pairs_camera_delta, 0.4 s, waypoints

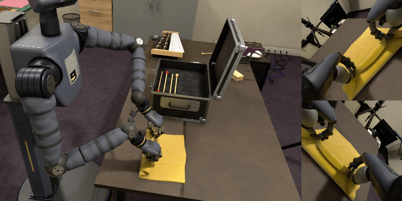R 1 274 1272, -5 82 57, 99 -5 16, 2, tips 17 41 122, 23 59 125, 6 58 124, -10 43 56, -22 42 51. L 19 180 1411, -5 83 56, -93 -24 27, 0, tips 17 -42 122, 23 -58 125, 6 -56 124, -10 -43 56, -22 -41 51. Base. Camera 1608, 6 -82 -57

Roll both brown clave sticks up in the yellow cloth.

R: position x=+9 y=+6 z=+1 rotation rx=+0.0 ry=+0.2 rz=-0.1 grip=+15 thumb thumb_x=-2 thumb_y=-11 thumb_z=+2 index index_x=+0 index_y=+7 index_z=+0 middle middle_x=+1 middle_y=+8 middle_z=+1 ring ring_x=+0 ring_y=-2 ring_z=+6 little little_x=+1 little_y=-2 little_z=+6 | L: position x=+10 y=+4 z=+3 rotation rx=+0.0 ry=+0.0 rz=-0.2 grip=+16 thumb thumb_x=-2 thumb_y=+12 thumb_z=+1 index index_x=+0 index_y=-7 index_z=+0 middle middle_x=+0 middle_y=-10 middle_z=+0 ring ring_x=+0 ring_y=+2 ring_z=+6 little little_x=+0 little_y=+1 little_z=+5 | base forward=+0 left=+0 turn_left=+0.0
